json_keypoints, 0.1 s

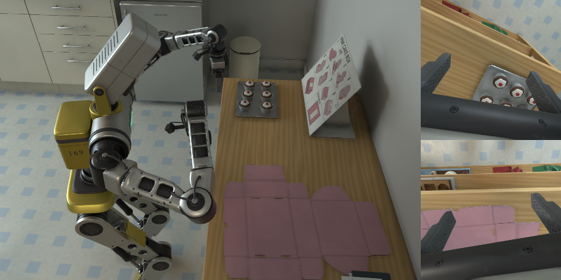R 321 -117 197, 0 0 -100, 0 100 0, 110. L 438 301 218, 0 0 -100, 0 100 0, 110. Base. Camera 263 -1033 1140, 8 73 -68, 99 -12 -1
{"right": {"points": [320.9, -116.8, 316.8, 320.8, -181.6, 196.7, 320.9, -51.6, 196.9]}, "left": {"points": [438.2, 300.9, 338.1, 437.9, 365.9, 218.1, 438.0, 235.9, 218.1]}, "base": [0.0, 0.0, 0.000]}

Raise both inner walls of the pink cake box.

{"right": {"points": [320.4, -116.6, 317.1, 320.4, -181.5, 197.1, 320.4, -51.5, 197.1]}, "left": {"points": [437.4, 301.1, 338.4, 437.3, 366.0, 218.3, 437.4, 236.0, 218.4]}, "base": [-0.8, 0.0, -0.084]}
